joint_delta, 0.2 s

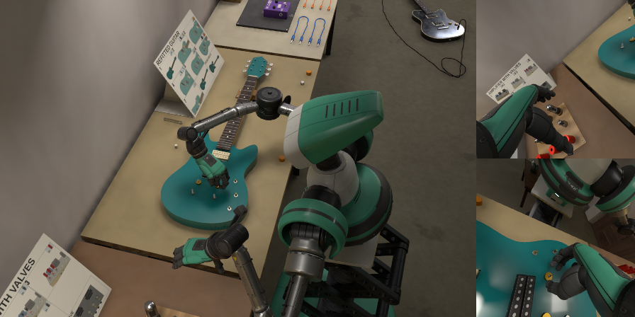R joints 106 16 -87 73 125 -103 -101, 474 -1 78, 1 -1 -100, -96 28 -1, 27, tips 15 26 124, 24 67 125, 6 68 125, -10 40 66, -21 39 60. L joints 0 70 73 128 92 -113 20, 337 415 258, 0 0 -100, -100 0 0, 96, tips 15 12 123, 21 -106 124, 4 -106 125, -13 -107 122, -28 -104 102. Torso joints 143. Base. Camera -24 992 1400, 26 -62 -74, -93 -36 -3

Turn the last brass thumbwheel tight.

R493502498501494507500501t500499500i499501500m500499500r500500500l500500500 B500500500
